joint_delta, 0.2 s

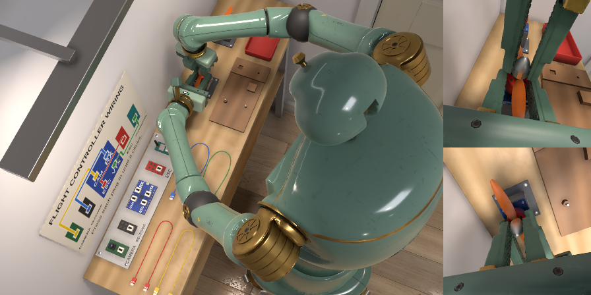R joints 63 15 -62 68 94 -116 169, 538 -111 101, -1 -1 -100, -100 -8 1, 17. L joints 40 1 -44 54 106 -48 -67, 537 -107 71, 25 -90 -35, -96 -26 -1, 27. Torso joints 397. Base. Camera -36 372 1427, 26 -23 -94, -79 -61 -7

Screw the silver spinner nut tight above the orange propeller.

R500499501498499500479515 L501499500498499501501490 B500500500
